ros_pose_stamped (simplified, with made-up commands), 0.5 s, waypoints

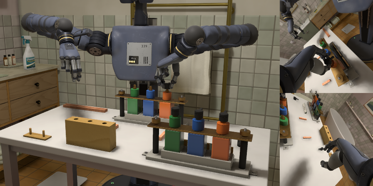R 471 -211 1043, 1 0 -100, 86 51 0, 39, tips 15 20 124, 24 73 125, 6 74 126, -10 41 66, -22 39 60. L 449 158 1017, 0 0 -100, 33 95 0, 15, tips 14 -33 123, 24 -63 125, 6 -62 124, -11 -43 56, -22 -42 51. Base. Camera 1655 211 1277, -96 -13 -24, -13 99 0
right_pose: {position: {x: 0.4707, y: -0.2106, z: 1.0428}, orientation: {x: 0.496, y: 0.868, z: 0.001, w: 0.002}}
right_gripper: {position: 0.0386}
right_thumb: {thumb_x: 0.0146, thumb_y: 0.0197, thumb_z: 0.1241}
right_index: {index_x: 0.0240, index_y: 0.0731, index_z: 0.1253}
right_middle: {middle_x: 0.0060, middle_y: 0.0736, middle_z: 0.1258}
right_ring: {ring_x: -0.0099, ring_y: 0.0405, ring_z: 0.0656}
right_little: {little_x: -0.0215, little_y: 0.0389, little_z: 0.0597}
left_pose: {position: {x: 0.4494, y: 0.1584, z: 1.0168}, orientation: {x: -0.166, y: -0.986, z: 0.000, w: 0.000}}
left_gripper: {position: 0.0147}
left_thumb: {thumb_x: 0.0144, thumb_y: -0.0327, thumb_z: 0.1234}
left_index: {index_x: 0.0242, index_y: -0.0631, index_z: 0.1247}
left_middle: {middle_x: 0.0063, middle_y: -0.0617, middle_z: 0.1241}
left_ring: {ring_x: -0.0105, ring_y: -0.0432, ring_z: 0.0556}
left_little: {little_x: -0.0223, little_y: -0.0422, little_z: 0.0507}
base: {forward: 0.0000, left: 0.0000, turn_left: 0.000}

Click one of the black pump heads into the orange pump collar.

right_pose: {position: {x: 0.4711, y: -0.2106, z: 1.0427}, orientation: {x: 0.496, y: 0.868, z: 0.001, w: 0.002}}
right_gripper: {position: 0.0390}
right_thumb: {thumb_x: 0.0148, thumb_y: 0.0198, thumb_z: 0.1241}
right_index: {index_x: 0.0240, index_y: 0.0733, index_z: 0.1254}
right_middle: {middle_x: 0.0060, middle_y: 0.0740, middle_z: 0.1257}
right_ring: {ring_x: -0.0099, ring_y: 0.0403, ring_z: 0.0659}
right_little: {little_x: -0.0211, little_y: 0.0391, little_z: 0.0592}
left_pose: {position: {x: 0.4499, y: 0.1586, z: 1.0112}, orientation: {x: -0.166, y: -0.986, z: 0.012, w: 0.002}}
left_gripper: {position: 0.0000}
left_thumb: {thumb_x: 0.0204, thumb_y: -0.0658, thumb_z: 0.1074}
left_index: {index_x: 0.0203, index_y: -0.0443, index_z: 0.1177}
left_middle: {middle_x: 0.0052, middle_y: -0.0468, middle_z: 0.1172}
left_ring: {ring_x: -0.0107, ring_y: -0.0434, ring_z: 0.0555}
left_little: {little_x: -0.0219, little_y: -0.0423, little_z: 0.0508}
base: {forward: -0.0001, left: 0.0000, turn_left: 0.000}
